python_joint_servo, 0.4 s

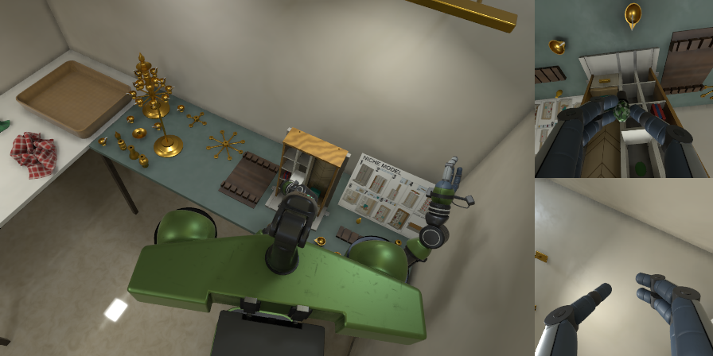R joints 51 10 135 93 -36 88, 499 -526 1446, 91 -38 16, -5 -51 -86, 33, tips 0 -25 145, 12 24 147, -12 24 147. L joints -42 16 107 -50 -100 -90, 544 -50 1061, 42 -15 -89, 51 86 9, 15, tips 0 16 146, 12 -16 147, -12 -17 147. Torso joints 709. Base. Camera -217 35 2276, 56 2 -83, 14 -99 6
right.servo_j([0.885, 0.182, 2.357, 1.620, -0.633, 1.540])
right.gripper.move(0.033)
right.move_thumb(0.000, -0.025, 0.145)
right.move_index(0.012, 0.024, 0.147)
right.move_middle(-0.012, 0.024, 0.147)
left.servo_j([-0.728, 0.273, 1.875, -0.875, -1.748, -1.577])
left.gripper.move(0.015)
left.move_thumb(0.000, 0.016, 0.146)
left.move_index(0.012, -0.016, 0.147)
left.move_middle(-0.012, -0.017, 0.147)
torso.move(0.709)
base.move(0.000, 0.000, 0.000)

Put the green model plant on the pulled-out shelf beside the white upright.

right.servo_j([0.886, 0.182, 2.358, 1.619, -0.633, 1.541])
right.move_thumb(0.000, -0.025, 0.146)
right.move_middle(-0.012, 0.026, 0.147)
left.servo_j([-0.651, 0.456, 1.799, -0.851, -1.768, -1.696])
left.gripper.move(0.001)
left.move_thumb(0.000, 0.010, 0.144)
left.move_index(0.012, -0.010, 0.145)
left.move_middle(-0.012, -0.012, 0.145)
